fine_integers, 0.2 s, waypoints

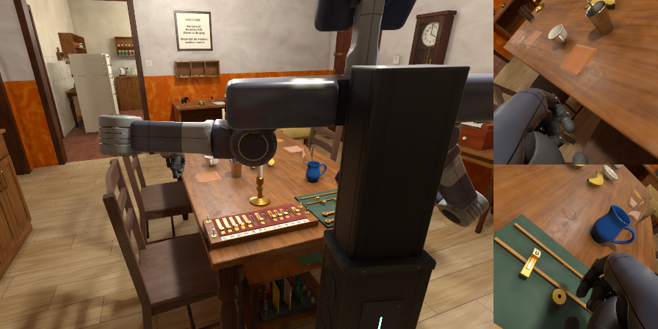R 489 -212 840, 2 1 -100, 95 32 2, 13, tips 17 27 107, 18 67 107, 7 43 74, -10 41 66, -22 39 59. L 501 467 933, 0 0 -100, -99 16 0, 14, tips 18 -26 107, 17 -67 108, 7 -44 74, -10 -40 66, -21 -39 59. Base. Camera -535 271 1375, 93 -6 -36, -7 -100 -1
48934,-21180,83960,18271,25456,357,1301,1733,2699,10671,1755,6672,10738,659,4327,7449,-987,4056,6600,-2156,3909,5942,50062,46673,93340,20377,-23897,61,1405,1768,-2638,10687,1750,-6730,10761,662,-4357,7447,-974,-4030,6586,-2104,-3907,5908,0,0,0

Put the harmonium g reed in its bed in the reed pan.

50997,-27242,83956,18309,25322,356,1291,1786,2677,10661,1753,6674,10734,659,4330,7462,-990,4067,6590,-2119,3938,5870,50063,46667,93312,20377,-23896,57,1378,1766,-2594,10681,1817,-6750,10735,663,-4359,7414,-979,-4027,6586,-2121,-3913,5896,0,0,-1
